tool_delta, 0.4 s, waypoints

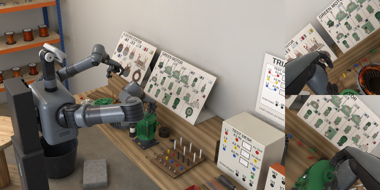R 28 1086 1771, 0 100 -1, 82 1 57, 46, tips 16 11 123, 26 74 125, 6 73 124, -13 42 59. L -174 1003 2076, 0 100 0, -79 -1 -62, 28, tips 17 -16 108, 27 -78 109, 6 -44 75, -13 -40 66. Base. Camera 1292, 0 48 88, 100 0 0

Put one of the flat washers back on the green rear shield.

R500499452500500500504t501502500i501505499m500506501r500499507 L500500500500500500501t500500500i500500500m500500500r500500500 B500500500
